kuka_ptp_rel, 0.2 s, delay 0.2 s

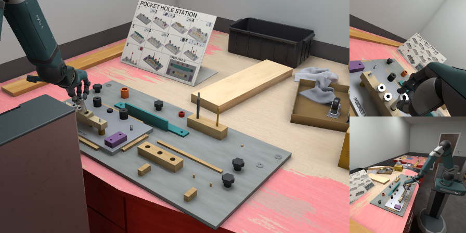R joints 66 18 137 -27 5, 279 -439 152, 15 -21 -96, 33 -91 26, 11, tips 15 33 124, 25 58 125, 6 59 125. Torso joints 753. Base. Camera -711 292 779, 55 -67 -50, -77 -64 1

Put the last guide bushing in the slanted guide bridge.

PTP_REL {A1 0.00, A2 0.66, A3 -0.24, A4 -0.31, A5 -0.06}
GRIP(0.5)
